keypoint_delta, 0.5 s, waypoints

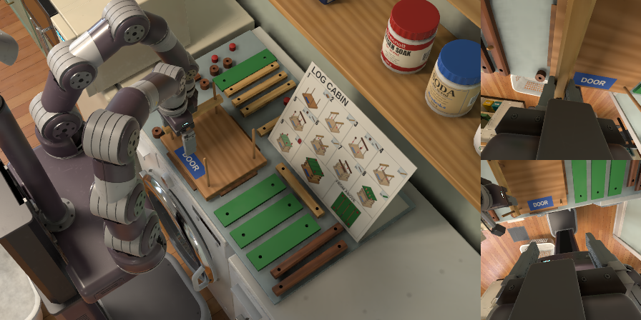R -190 1354 876, 0 100 0, 57 0 -82, 94. L -222 1582 1078, -15 98 -10, 57 1 -82, 25. Base. Camera 1694, -2 86 51, 100 3 0

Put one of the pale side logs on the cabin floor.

R500500500 L498551499488500522516501482 B500500500
